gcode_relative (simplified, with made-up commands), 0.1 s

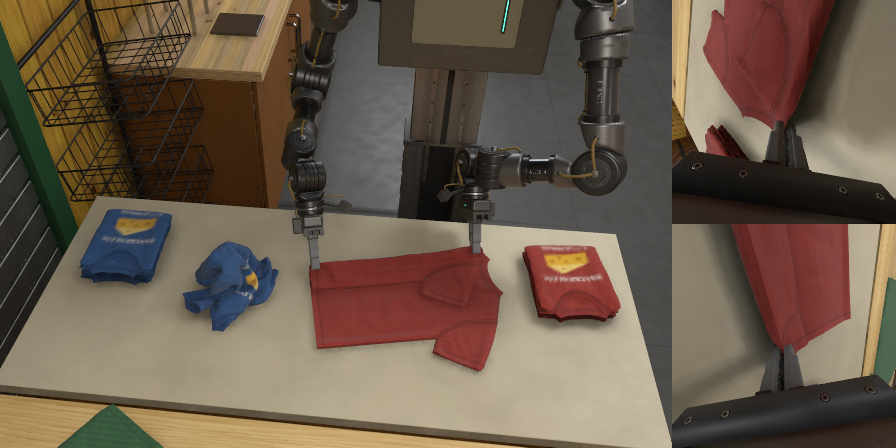R 354 -294 31, 59 15 -79, 77 20 61, 4. L 258 87 31, 61 9 -79, -76 -21 -62, 4. Base. Camera 1431 -111 1205, -72 -9 -69, -12 99 0

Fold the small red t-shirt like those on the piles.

T1 G91 G1 X-3.1 Y-0.9 Z0.0 A0.0 B0.0 C0.0 S0.7
T2 G91 G1 X-2.1 Y-0.4 Z-1.4 A0.0 B0.0 C0.0 S0.5
